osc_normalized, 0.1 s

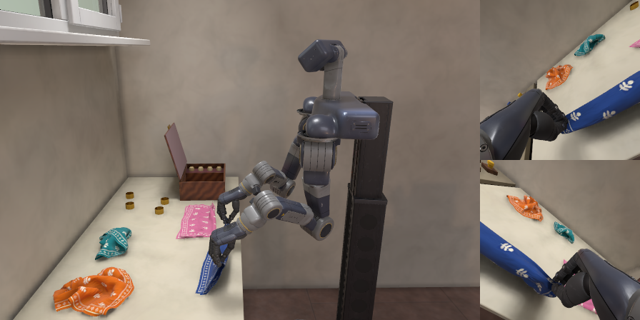R 399 56 913, 16 3 -99, 97 16 16, 0, tips 16 34 123, 21 46 124, 5 44 124, -12 47 122, -27 49 109. L 368 324 914, 15 3 -99, -98 -16 -15, 0, tips 14 -40 124, 22 -45 124, 5 -48 126, -13 -47 122, -28 -49 110. Base. Camera 165 1309 1542, 13 -95 -29, -99 -14 0

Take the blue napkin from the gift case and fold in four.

[0.073, 0.007, 0.095, 0.003, -0.029, 0.000, 1.00, 0.000, 0.000, 0.000, 0.000, 0.000, 0.000, 0.000, 0.000, 0.000, 0.000, 0.000, 0.000, 0.000, 0.000, 0.000, 0.065, 0.006, 0.094, 0.005, -0.025, 0.001, 1.00, 0.000, 0.000, 0.000, 0.000, 0.000, 0.000, 0.000, 0.000, 0.000, 0.000, 0.000, 0.000, 0.000, 0.000, 0.000, 0.000, 0.000, 0.000]
